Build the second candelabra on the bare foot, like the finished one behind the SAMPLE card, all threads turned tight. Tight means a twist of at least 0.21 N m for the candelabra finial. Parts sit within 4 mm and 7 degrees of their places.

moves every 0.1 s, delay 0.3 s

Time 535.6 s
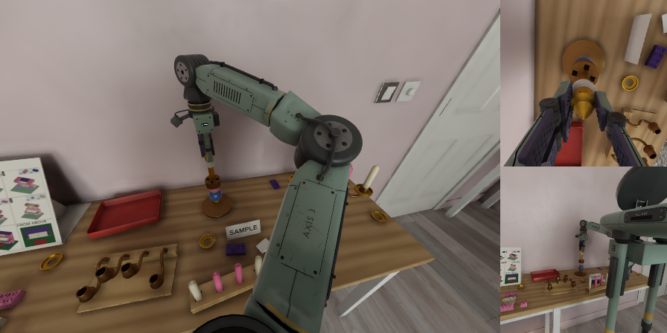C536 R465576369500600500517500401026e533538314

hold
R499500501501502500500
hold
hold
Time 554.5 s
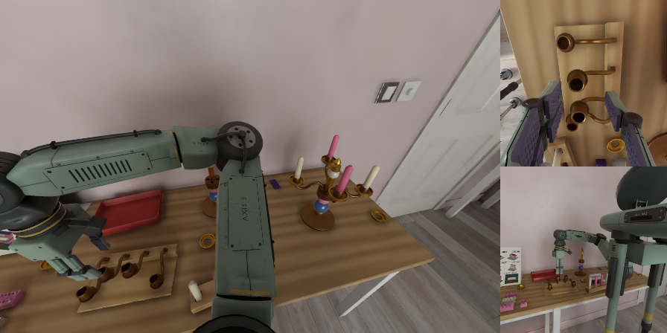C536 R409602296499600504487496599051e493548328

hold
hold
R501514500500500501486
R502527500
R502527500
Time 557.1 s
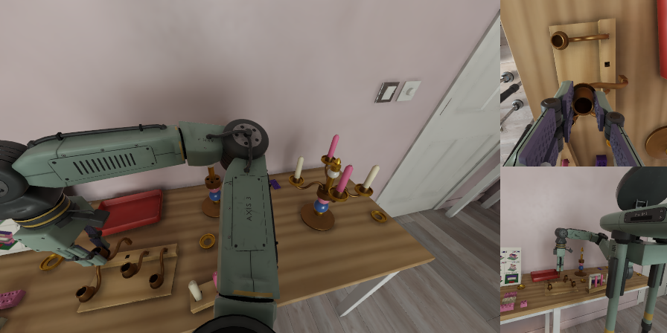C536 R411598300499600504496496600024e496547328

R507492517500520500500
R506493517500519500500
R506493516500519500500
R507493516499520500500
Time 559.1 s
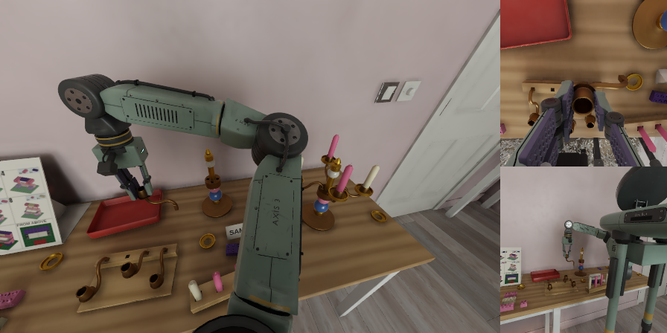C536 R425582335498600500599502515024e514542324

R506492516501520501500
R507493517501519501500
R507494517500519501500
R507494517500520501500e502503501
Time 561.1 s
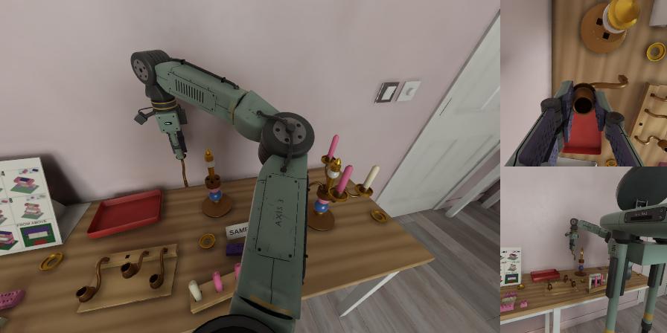C536 R442574372498600508527508404024e516541323

R522500529500507500500
R528500530500503500500e503503501
R530500527e506502499
R530499519e510501498
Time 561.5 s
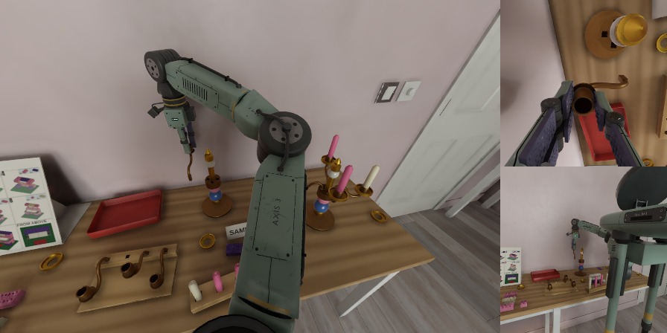C536 R447574381499600509504509400024e515541323

R527500511e512502497
R520500506e511501497
R514500503e508500498
R507499501
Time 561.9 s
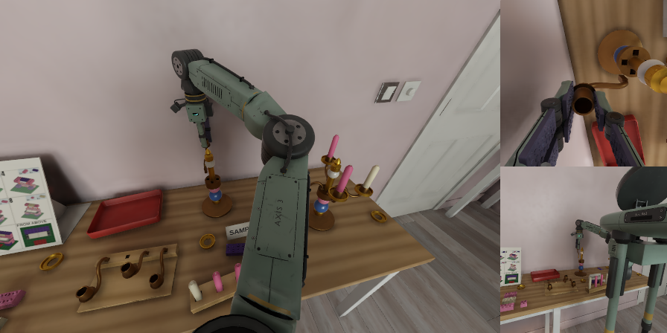C536 R461574391499600509503509400024e519543323

hold
R500500500
hold
R500500500499500500500
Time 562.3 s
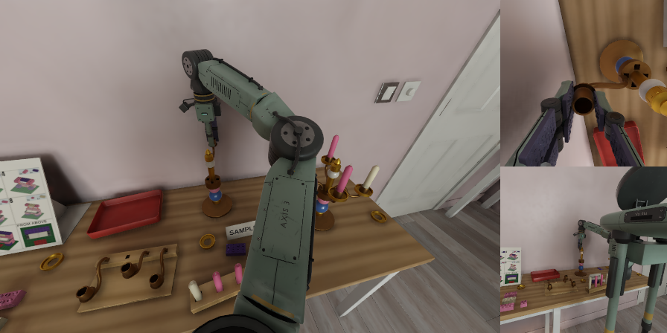C536 R465574392500600509503509400024e521543322

R500503500495500500500
R500507500491500500500
R499508500493500500500
R499505499
R500503498
R500503499
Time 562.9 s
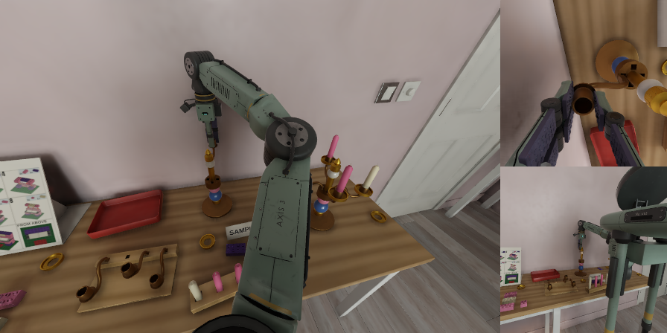C536 R465576392499600501503501400024e517545324

R500504500
R500504500
R500504500
R500505500
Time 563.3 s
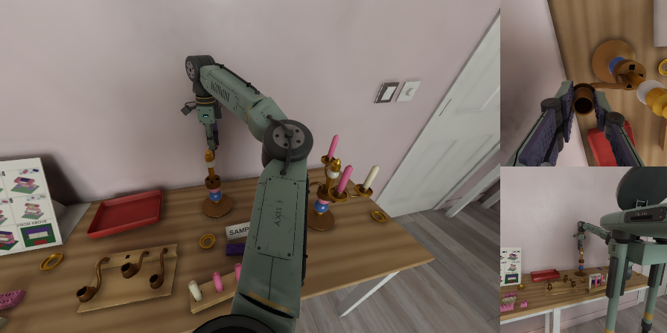C536 R465578391500600500503500400024e518546324

R500510500
R500511500
R500509500
R500506500
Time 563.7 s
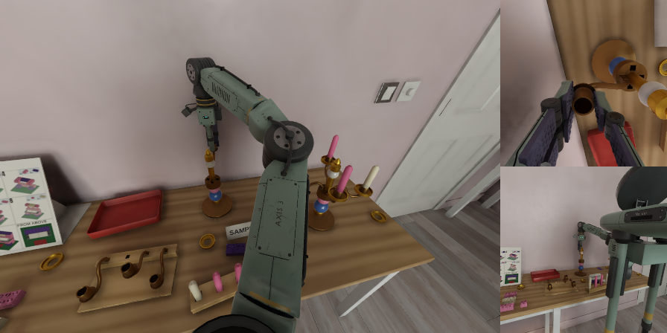C536 R465579391500600500503500400024e518547325

R500503500
R500501500
hold
hold
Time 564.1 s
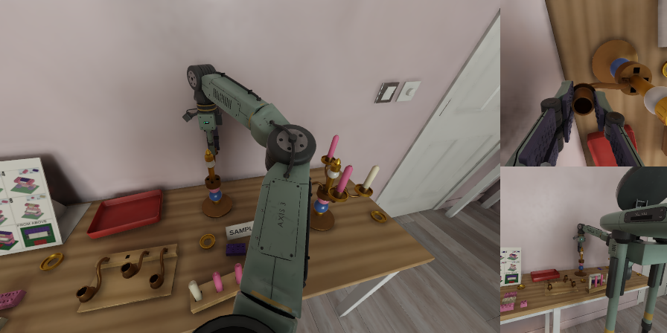C536 R465583391500600500503500400023e520548325

R500500500500500500520
hold
hold
hold
hold
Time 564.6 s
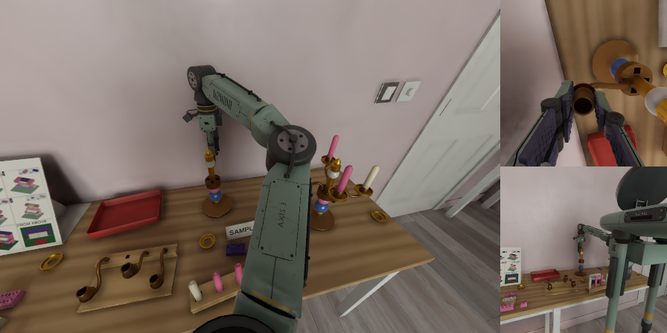C536 R465584391500600500503500400024e520549325

hold
hold
hold
R497483497500499500500
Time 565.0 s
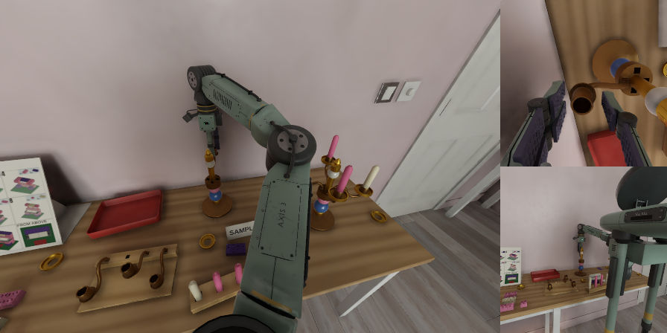C536 R465584391500600500503500400044e520549325

R495469494500497500508e489483495
R492470492500491500500
R491483491500485500500
R490490491500482500500
R491491490500481500500
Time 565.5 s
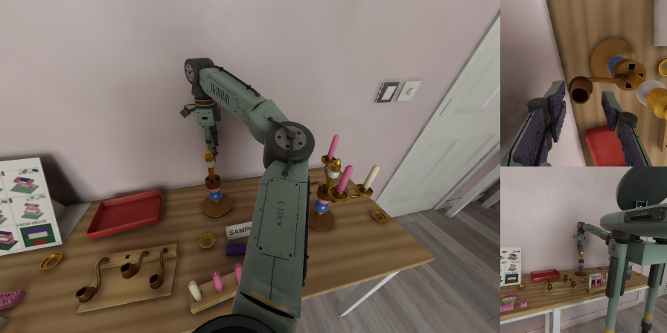C537 R464577390499600500505500400045e518545324

R490490490499481500500
R490491490499481499500
R489492490500481499500e495495499
R489492489500481500500e497495498
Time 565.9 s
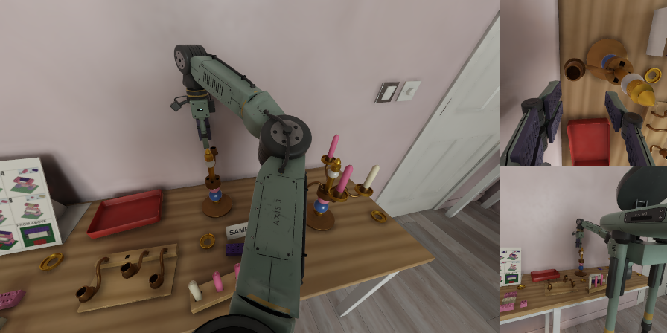C536 R460571386499600500529500404052e516543324

R489493489500480500500e496497499
R489495489499481500500e496499500
R488496489499481500500
R489496488500481500500
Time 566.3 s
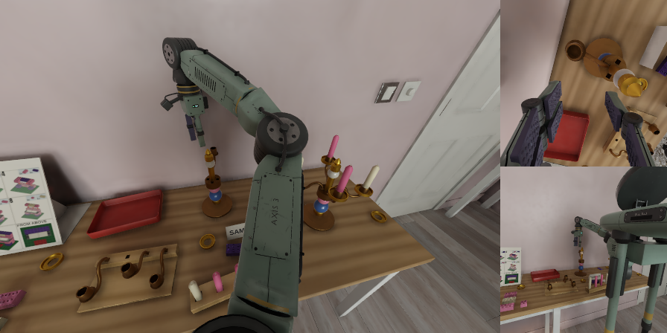C536 R455567382500600500554500416052e514541323

R488496488500480500500
R488497488500481500500
R488498488500482500500
R488499488500481500500
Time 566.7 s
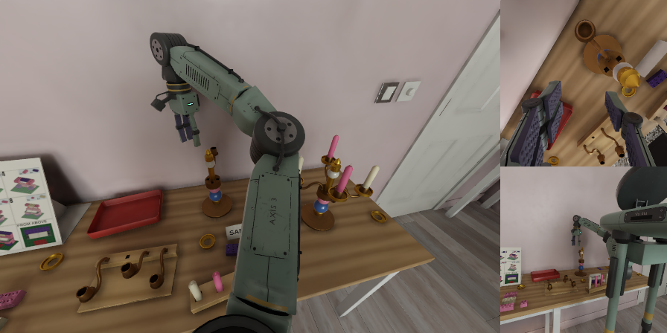C536 R450565376501600500579499438052e512541324

R489499489499481500500e495499500
R488499489499481499500
R488499488500481499500
R488500488500481500500
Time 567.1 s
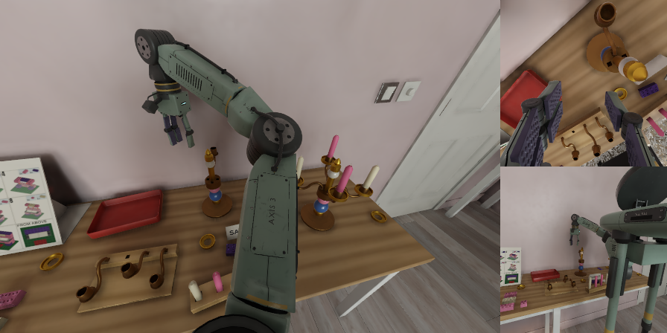C536 R445564372501600500591499459052e511542324

R489501488500482500500
R488501488500482500500
R488502488500481500500
R489504489500481500500e496502502
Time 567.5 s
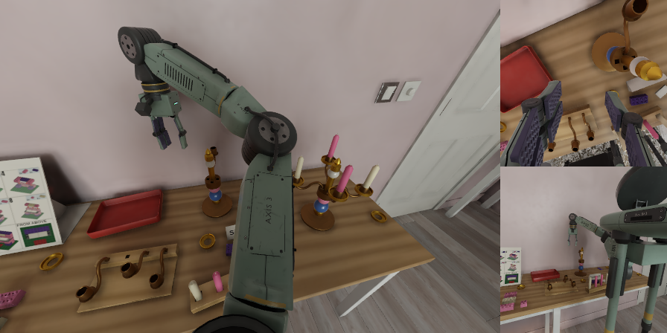C536 R440564367502600500599498487052e508542325

R489505489500481500500e497501501
R489506489500481500500
R489507489500481500500
R489507490500482500500
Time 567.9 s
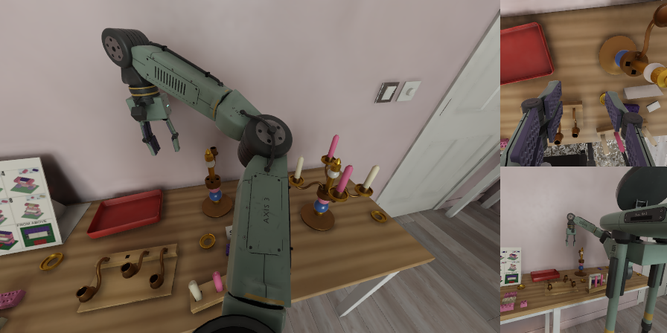C536 R435565362502600501599498515052e507543326

R490508490500482499500
R490510490500481499500
R490511491500480500500e498502501
R491511491500481500500e501495498
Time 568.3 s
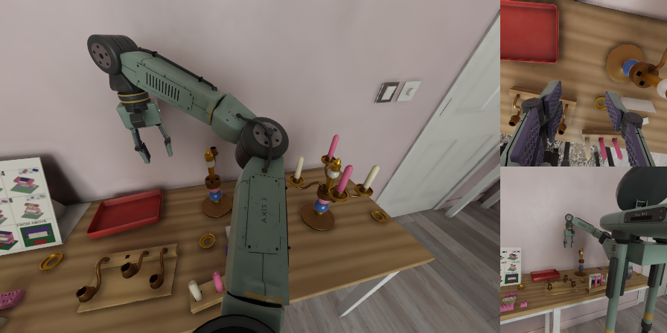C536 R430568357502600501591498541052e505545327

R492511491500481500500e501496499
R491512491500481500500e499503502
R491513492500481500500e499508503
R492513493500481500500
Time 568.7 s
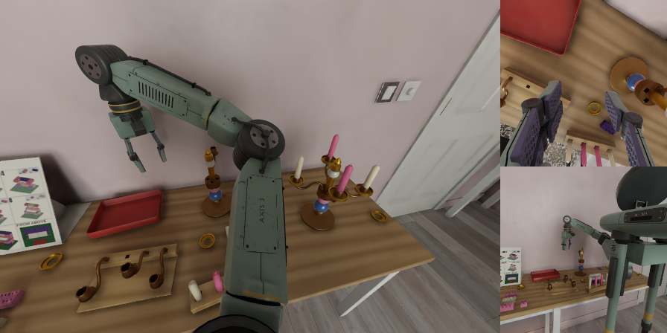C536 R426572353502600502576497565052e504546327

R493512493500481500500
R493513493500481500500
R493514493500481500500e500506502
R493514494500481500500e503496498
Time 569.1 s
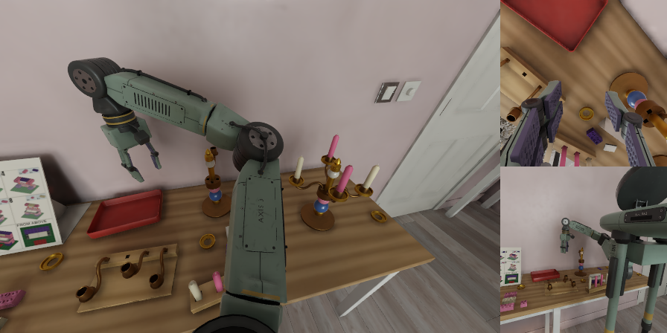C536 R422578349502600503551496586052e503550329

R494514494500481500500e502498499
R494514494500482500500e500505502
R494514494500482500500
R494513494500483500500
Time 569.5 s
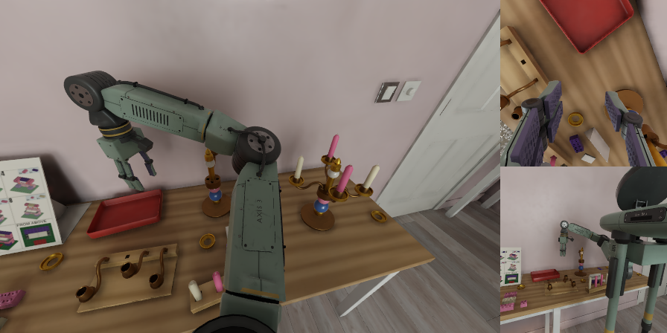C536 R419583347501600504528496596052e503551329

R495510495500486500500
R497507497500490500500
R499504498500495501500
R499502499500498501500
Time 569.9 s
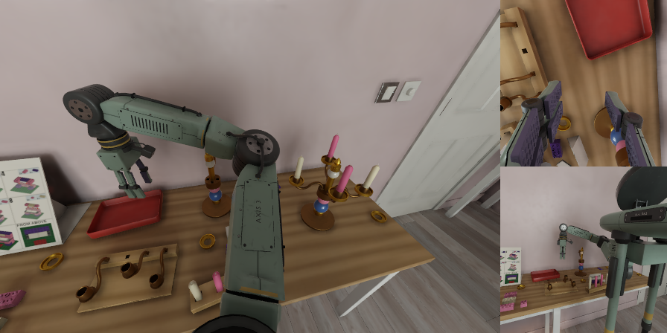C536 R417589344500600504502496600052e502554331

R500500500
hold
hold
hold
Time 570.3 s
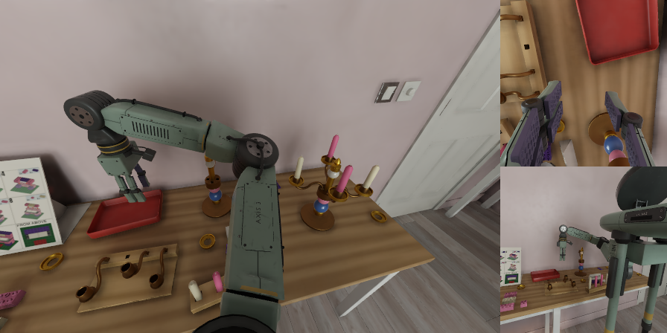C536 R416591343499600504492496600052e502556331

B497499500
B486495500
B472489500
B459482500
R501498499501500500500 B450478500
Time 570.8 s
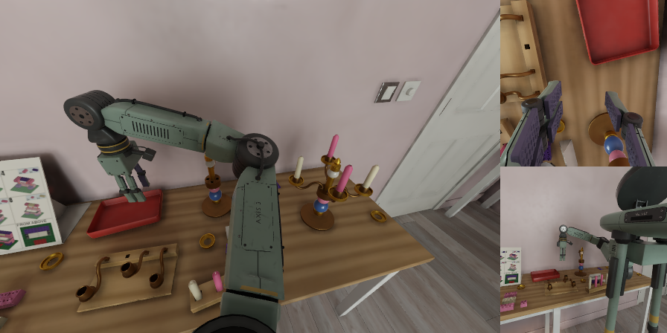C537 R416592343499600504492496600052e502556331

B446477500
B449478499
B455481499
B467486500
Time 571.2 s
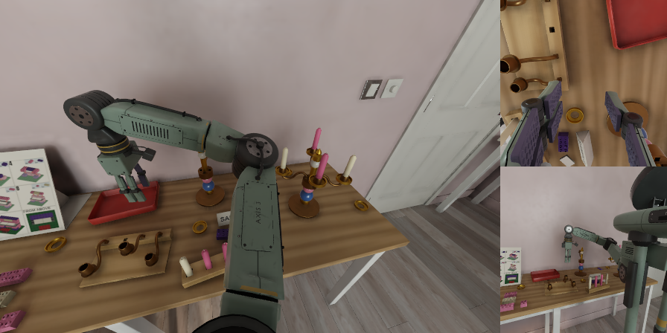C536 R416591343499600504492496600052e502556331

R499501501 B481492500
hold
hold
hold
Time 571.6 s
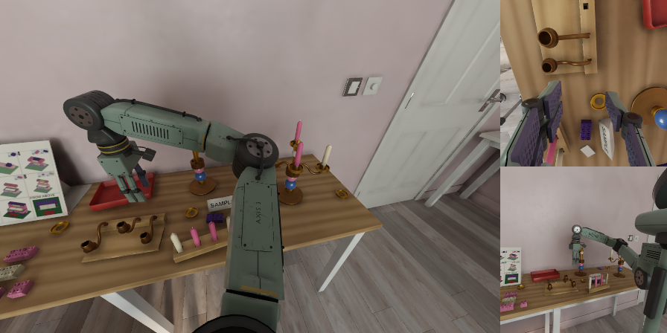C536 R416591344499600505492495600052e502556332

hold
hold
hold
R486510488500498500500
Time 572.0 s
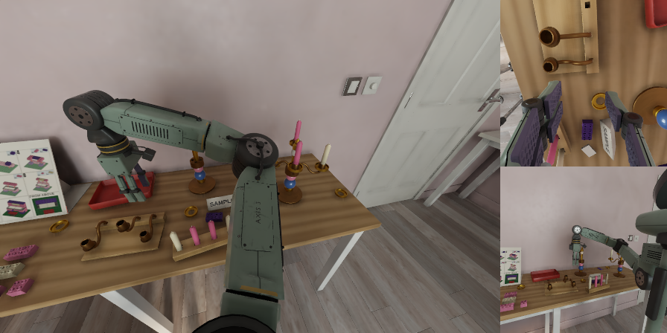C536 R416591343499600504492496600052e502556331

R473520476500496500500
R467524470500495500500
R471521473500496500500e475505501
R477517479500497500500
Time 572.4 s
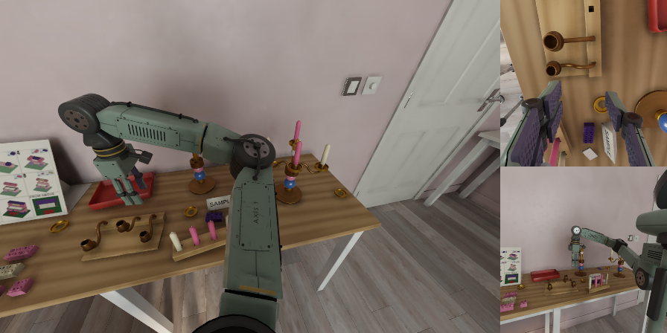C536 R412594340499600504490496599052e501557331

R484512486500497500500
R491506492
hold
hold
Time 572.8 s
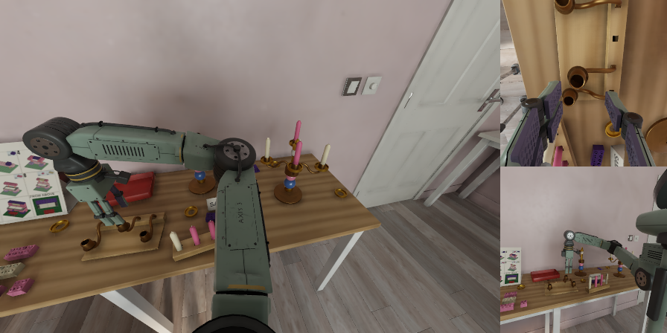C536 R401602330500600505485495599052e490559332

hold
hold
hold
hold
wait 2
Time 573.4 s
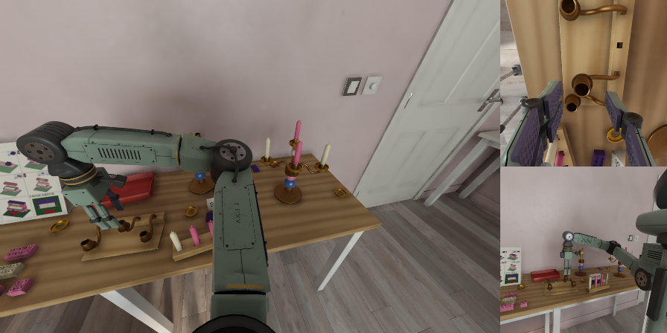C536 R399603329499600504484496599052e488560332

R501515500500500500486
R501528500
R500527501e503512503
R499518501e501505501
R500509500e503504501
hold
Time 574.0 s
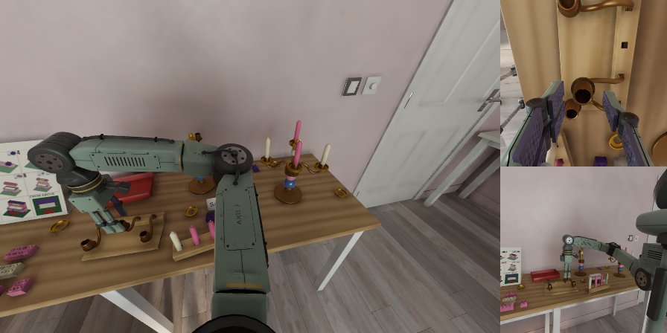C536 R400611329499600504484496599042e489564333

hold
R500499500500500500476
hold
R500500500
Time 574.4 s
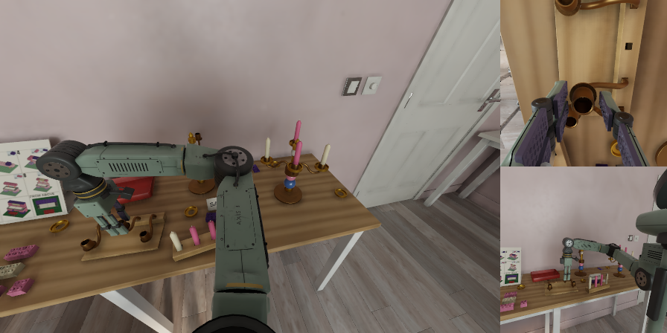C536 R399614329499600504484496599038e489566334

hold
hold
hold
hold
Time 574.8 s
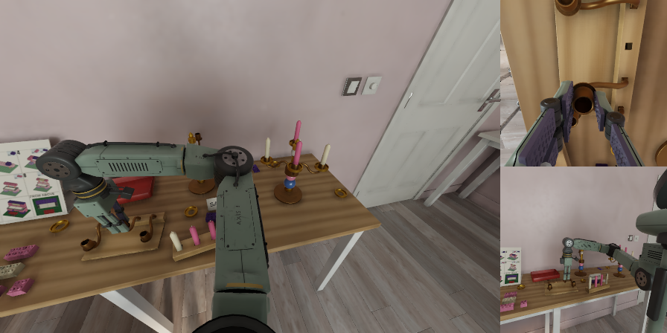C536 R399614329499600504484496599024e489566334

hold
R500487499
R501474500
R507464506
R515463514500501500500e512481496
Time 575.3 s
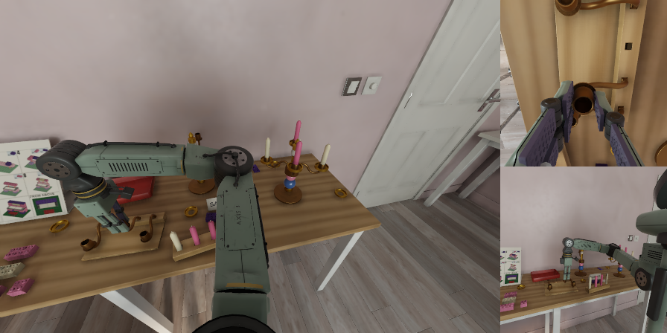C536 R399614329499600504483496599024e489566334

R525468525500502500500e521484497
R531475533499503500500e526491498
R534480537499503499500e527495498
R535481537499503499500e525492496
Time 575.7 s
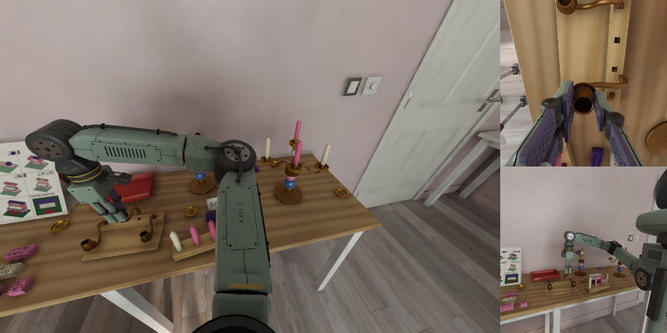C536 R403601332499600504484496599024e491560332

R534480536499503499500e525482492
R534479536499503500500e522481491
R534479536500504500500e517488494
R535480537500504499500e515493495
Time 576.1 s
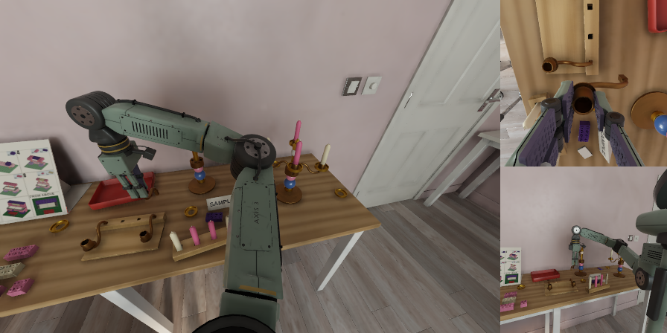C536 R417591346499600502488498599024e503556331

R534481536499503499500e510493496
R531482533499503500500e507494496
R525486527e504495497
R518490519
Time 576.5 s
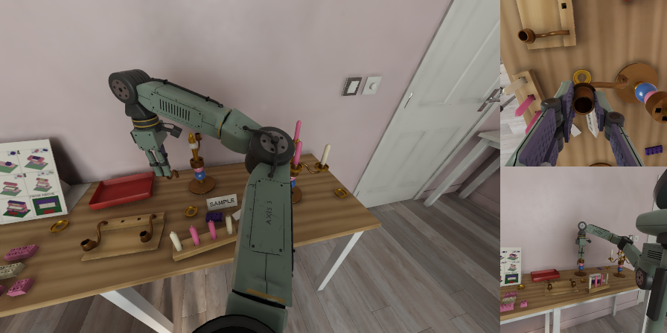C536 R432582362500600501494499600024e511551328

R509494509501501499500
hold
R500500500
hold
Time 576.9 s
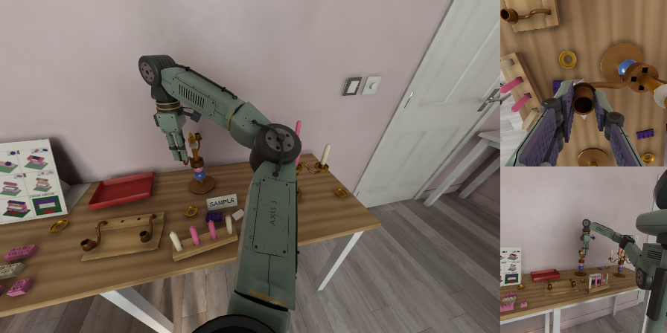C536 R443576373499600499496501600024e513549327

R499500502
R498502510
R498504517500499499500
R499505513
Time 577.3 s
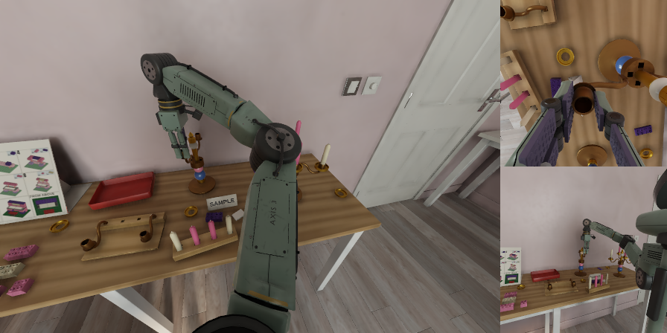C536 R443576374500600500497500600024e513548327

R499504506
R500503501
R500504500
R500505500
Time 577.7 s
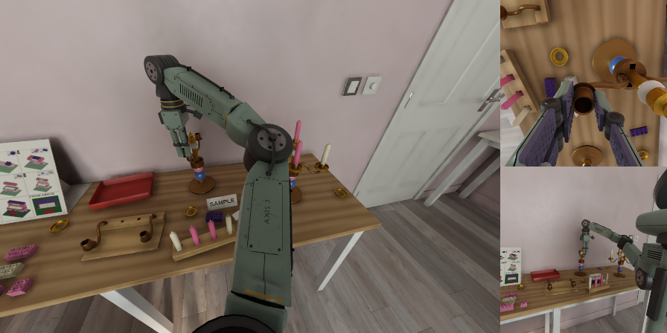C537 R443577379501600499496501600024e509549328

R500506500
R500508500
R500510500
R500509500
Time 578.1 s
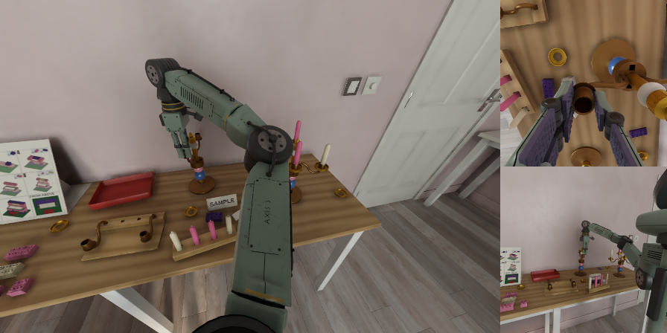C536 R443579379501600500496500600024e509550328

R500506501
R500503500
R500501500
Re502497498
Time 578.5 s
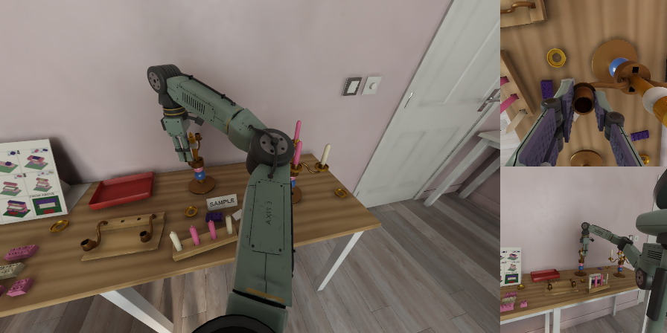C536 R443583379501600500496500600024e511552329

hold
hold
R500501501500500500519
hold
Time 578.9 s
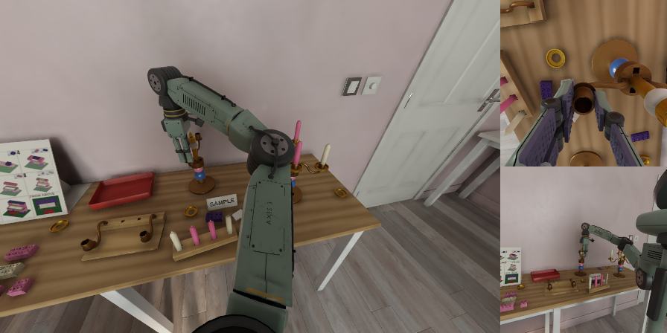C536 R443583379501600500496500600024e511552329

hold
hold
R500499499
hold
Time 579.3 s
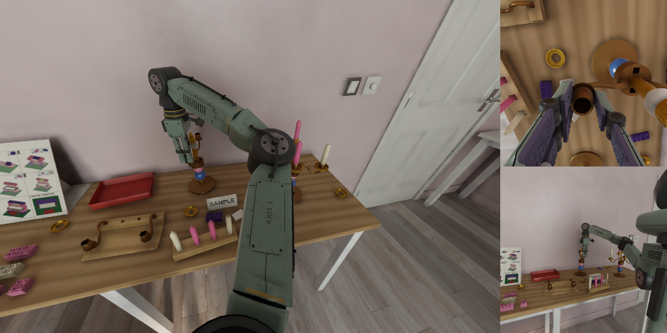C536 R443584380501600500496500600029e511552329

hold
hold
R498483498
R496467493500500500509
